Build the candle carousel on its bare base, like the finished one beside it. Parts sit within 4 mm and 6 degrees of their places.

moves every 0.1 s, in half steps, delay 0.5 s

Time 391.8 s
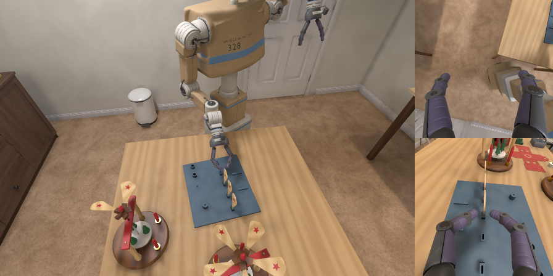C546 R513704403515557419403494478021t500481646i500519647e471665508 L633616536511594467409497460126t500575646i500426647e627537614

R501516476
R501512480
R501510485t500504500i500495500
R500508489500502500500
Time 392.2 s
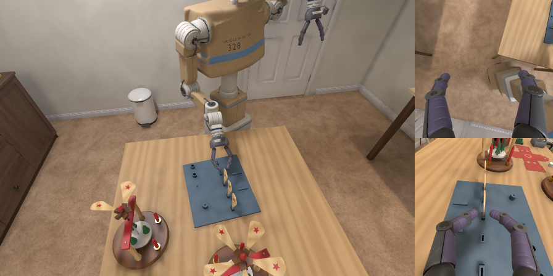C546 R514705401515557419403494478021t500481646i500519647e471665507 L633616536511594467409497460126t500575646i500426647e627537614

R501504491t500504500i500494500
R500502496500500500500t500504500i500494499
Rt500504501i500494500
Rt500504500i500495500
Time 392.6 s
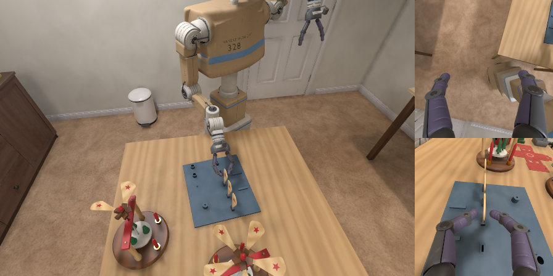C546 R515709396515557419403494478021t500481646i500519647e473665502 L633616536511594467409497460126t500575646i500426647e627537615

Rt500505500i500495500
Rt500506500i500495500
Rt500503500i500499500
Rt500505497i500490495
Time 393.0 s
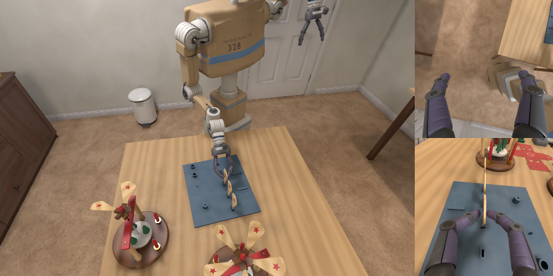C546 R515710394514557419403494478008t500486646i500511647e475665500 L633616536511594467409497460126t500575646i500426647e627537615

R498498501t500510494i500481490
Rt500515492i500476486
hold
R498494501
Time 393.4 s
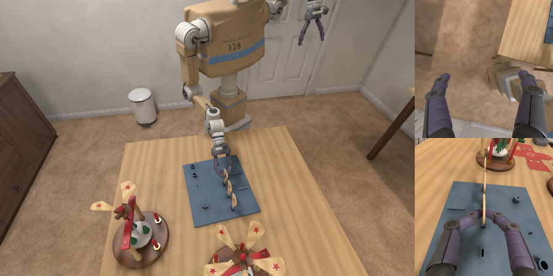C546 R515710394514557419403494478000t500491647i500508648e475665500 L633616536511594467409497460126t500575646i500426647e627537615

R500480500
R499466503
R484452504500498504500
R467444504499496513500e470500501
R448444503498492522500
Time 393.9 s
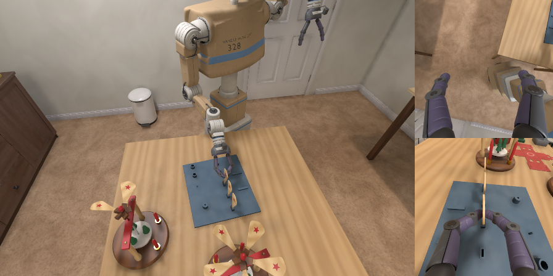C546 R515710394514557419403494478000t500492646i500506646e475665500 L633616536511594467409497460126t500575646i500426647e627537615

R434450500496490529500
R427456494496488534500
R425458490497488536500
R425460484497488536500
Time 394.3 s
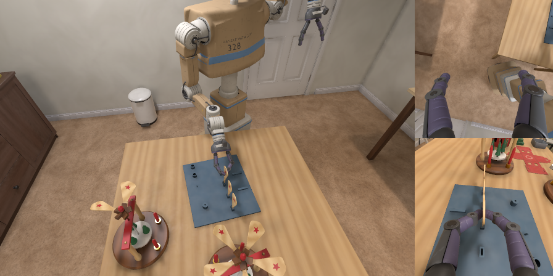C546 R514704395514557419403493478000t500492646i500506646e474665501 L633616536511594467409497460126t500575646i500426647e627537615

R426460479497488536500
R428460474497488536500e443478468
R431460466497488536500e444474466
R434462461497488536500e451474463
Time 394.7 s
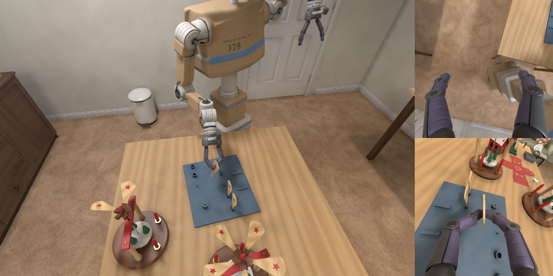C546 R501694395508558419408473471000t500492646i500506646e463664500 L633616536511594467409497460126t500575646i500426647e627537615

R436464456497488537500
R440464450497488536500
R444462444497488536500
R450464442497488536500
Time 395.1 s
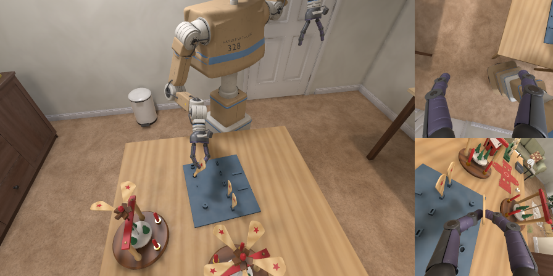C546 R486685390501557418422449464000t500492646i500506646e451661495 L633616536511594467409497460126t500575646i500426647e627537615

R455466438497488536500e478468448
R460468434497486536500e481464445
R463468431497486536500e485464444
R465470430497488536500e491464443
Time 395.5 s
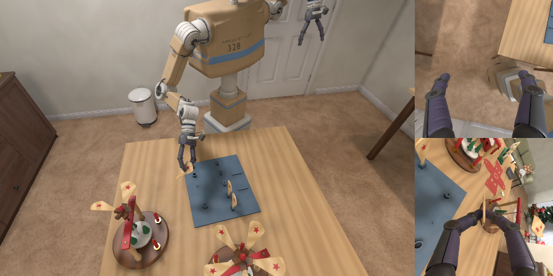C546 R472678381493554416441430459000t500492646i500506646e442655487 L633616536511594467409497460126t500575646i500426647e627537615

R467474431498488533500e496464444
R466474429497488531500
R466482434499490524500
R466488451499494513500
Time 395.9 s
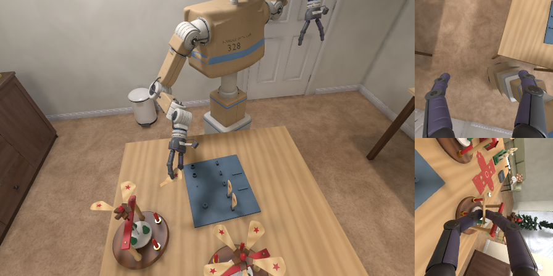C546 R462672367487550414466417457000t500492646i500506646e437649477 L633616536511594467409497460126t500575646i500426647e627537615

R470496471500498504500
R481498490
hold
hold
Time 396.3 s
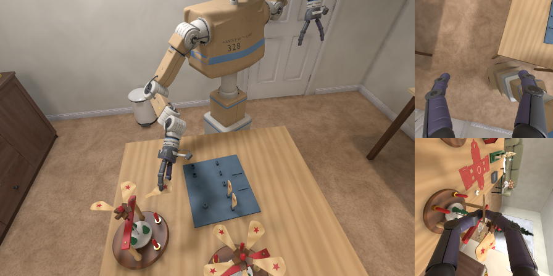C546 R455666351483544412491410456000t500492646i500506646e436641465 L633616536511594467409497460126t500575646i500426647e627537615

hold
hold
hold
R501494504
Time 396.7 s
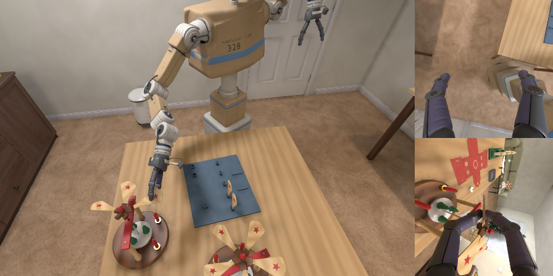C546 R448665343482543411498410457000t500492646i500506646e437638460 L633616536512594467409497460126t500575646i500426647e627537615

R502494506
hold
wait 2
R498496501498500501500
R496496500497498503500
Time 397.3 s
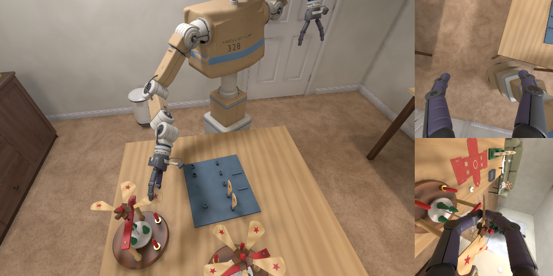C546 R449665343482543411498410457000t500492646i500506646e437638460 L633616536511594467409497460126t500575646i500426647e627537615

R493496498
R491498499498498501500
R492498501
R494498500
R494496500
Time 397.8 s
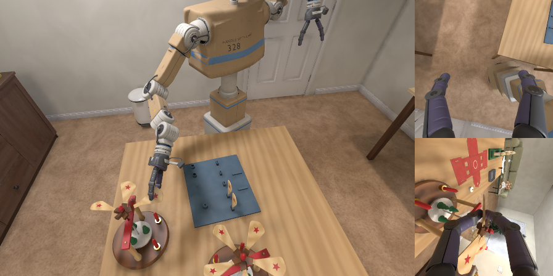C546 R449665344482543411498410457000t500492646i500506646e437638460 L633616536511594467409497460126t500575646i500426647e627537615

R493496498
R491498499
R489498498
R489498498
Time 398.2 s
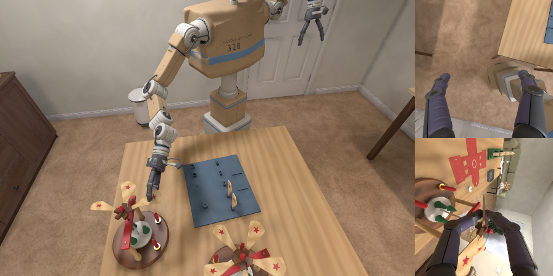C546 R447666343483541411500409458000t500492646i500506646e437638460 L633616536511594467409497460126t500575646i500426647e627537615

R489498500
R491498499
R494496500
hold
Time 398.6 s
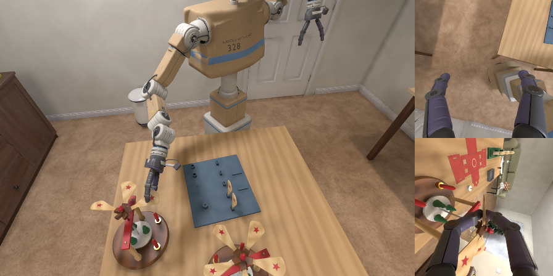C546 R445666342483541411500409458000t500492646i500506646e437637460 L633616536511594467409497460126t500575646i500426647e627537615

R499496503
hold
hold
hold
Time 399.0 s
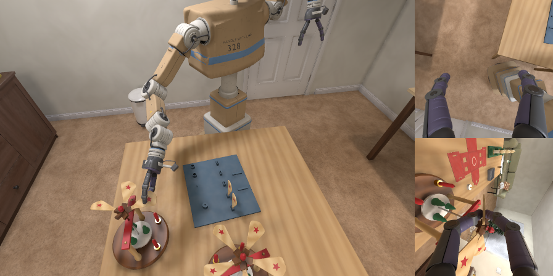C546 R443667341483541411500409458000t500492646i500506646e437637460 L633616536511594467409497460126t500575646i500426647e627537615

R497496510499496503500
R493496516498492507500
R487496522498486511500
R482496526498482511500t500515492i500478488
R478496528496482512500
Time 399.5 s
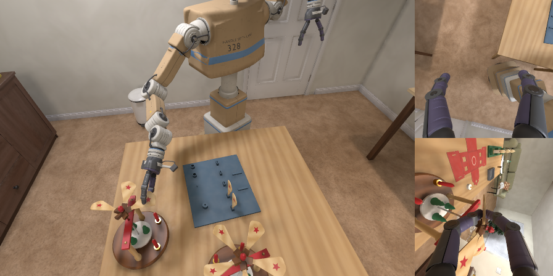C546 R443666341483541411500409458000t500492646i500506646e437637459 L633616536511594467409497460126t500575646i500426647e627537615

R476496526494482513500
R475498525494480513500
R472496522492480514500
R469496518492482512500
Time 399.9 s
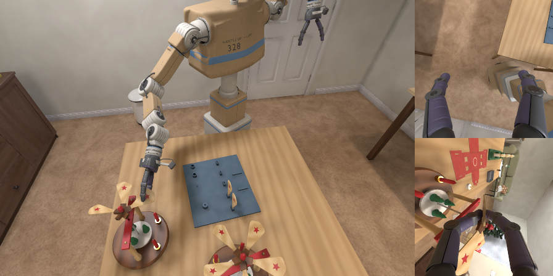C546 R441667344488540409508409459000t500492645i500506646e433636462 L633616536511594467409497460126t500575646i500426647e627537615

R470498516491482510500e480482514
R468498512489482511500
R468498510488482509500
R466498507488482507500
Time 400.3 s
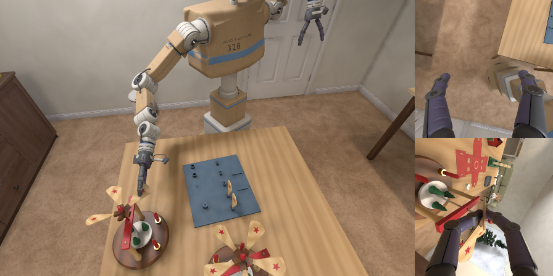C546 R436667349497536407522409464000t500492645i500506646e425633468 L633616536511594467409497460126t500575646i500426647e627537615

R467498504488482507500
R474496504490484506500
R480496503491488504500
R490496502
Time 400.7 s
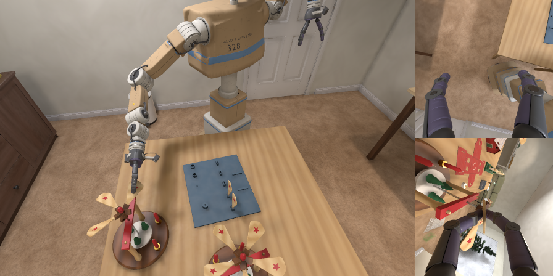C546 R430667351508529405534409475000t500492645i500506646e421629472 L633616536511594467409497460126t500575646i500426647e627537615

Rt500511495i500483492
Rt500504499i500494498
Rt500499500i500501500
Rt500497500i500503500
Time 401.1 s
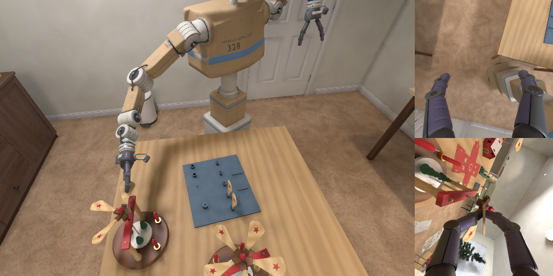C546 R424667352519522404540409487000t500492645i500506646e421628471 L633616536511594467409497460126t500575646i500426647e627537614

Rt500495499i500505499
Rt500488500i500513500
Rt500490500i500511500
Rt500495500
Rt500499500
hold
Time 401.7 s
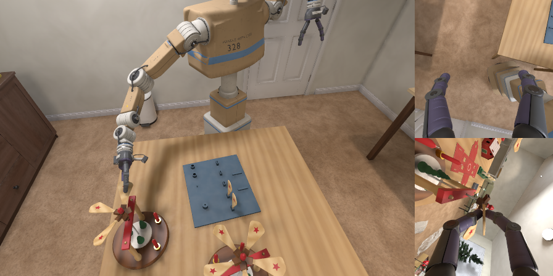C546 R423667352520521404540409488002t500490646i500508647e421628470 L633616536511594467409497460126t500575646i500426647e627537615

hold
hold
R496492519t500502500i500497500
R495488536t500505499i500492498
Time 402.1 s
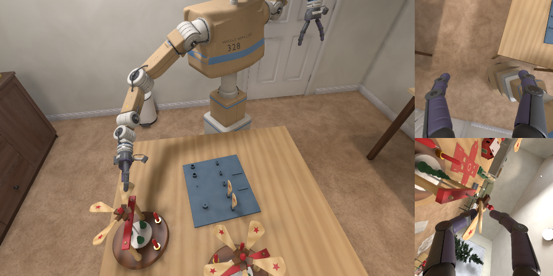C546 R423667352520521404540409488023t500479646i500519646e421628470 L633616536511594467409497460126t500575646i500426647e627537614

R492488546t500501500i500498500
R492486552499500498500i500502501
R494482562502504493500t500498501i500504501
R497482572505508485500
R518482564508510476500
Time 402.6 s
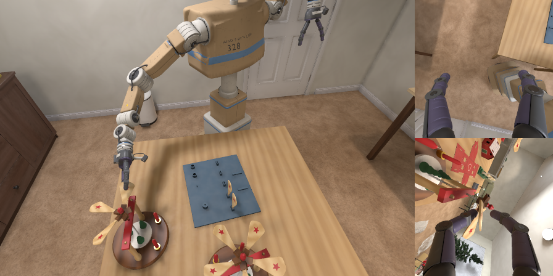C546 R422666354520521404540409488021t500481646i500519646e420628471 L633616535511594467409497460126t500575646i500426647e627537614

R540486549509512469500
R562494523511514468500e505516524
R577504498511514468500e516526496
R583510483511514468500e524536478
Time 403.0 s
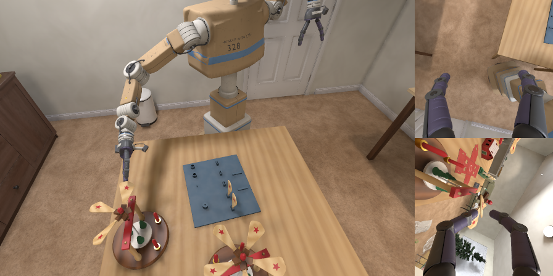C546 R421664365518522404537408486021t500481646i500518647e414626483 L633616536511594467409497460126t500575646i500426647e627537614

R582512479511514468500e529540470
R582514479511514468500e535540467
R583516481511516468500e542542465
R583518483511516468500
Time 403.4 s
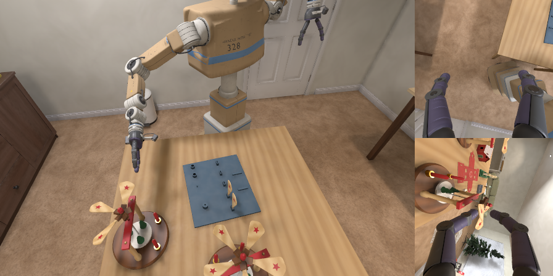C546 R430663373514526404514404476022t500481646i500519647e413627494 L633616536512594467409497460126t500575646i500426647e627537614

R580518486511514468500
R578520491511514468500
R580522497511514468500
R581524503511514468500
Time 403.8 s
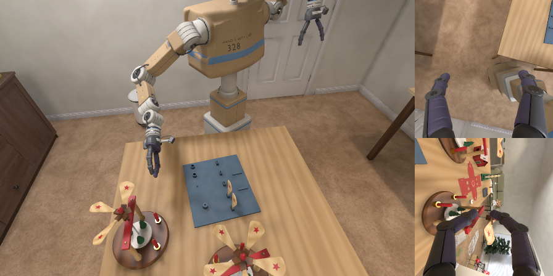C546 R448666368511531405488406468022t500481646i500519647e419635488 L633616536512594467409497460126t500575646i500426647e627537614

R580524508511514468500
R580524514511514468500
R577526522511514468500e562532500
R573528530512514470500
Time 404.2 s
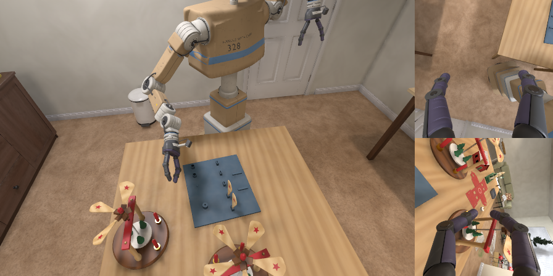C546 R465671365508536407463415464022t500481646i500519647e430645482 L633616536512594467409497460126t500575646i500426647e627537614

R569528536511514468500
R565530541511514468500
R562532545511514468500
R558532551511514468500
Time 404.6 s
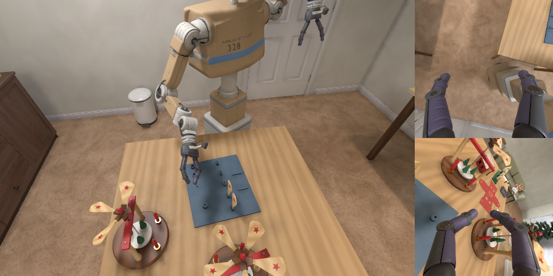C546 R482678367507542410440430462022t500481646i500519647e445654480 L633616536512594467409497460126t500575646i500426647e627537614

R554532552511516468500
R552536553512516470500e543512535
R550542552513514467500e541510536
R545548539511514468500e540508532
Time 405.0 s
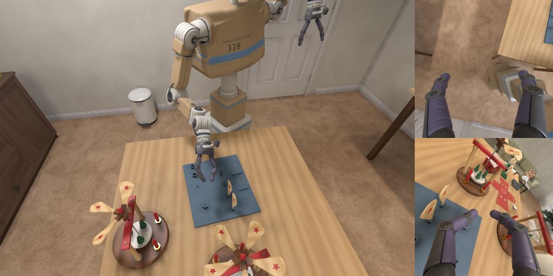C546 R497685374509548413421449464022t500481646i500519647e457660483 L633616536511594467409497460126t500575646i500426647e627537615

R539552524510514470500
R527542503507510480500
R515530488506506487500
R504514488
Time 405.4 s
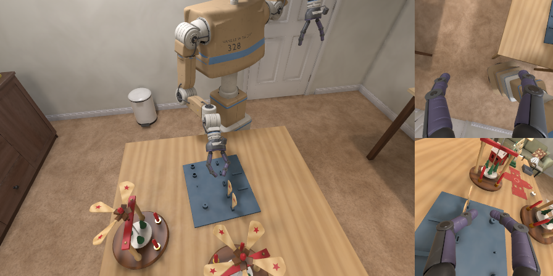C546 R509693385511553416409472470022t500481646i500519647e468664491 L633616536511594467409497460126t500575646i500426647e627537615

R498504494501500497500
hold
hold
hold
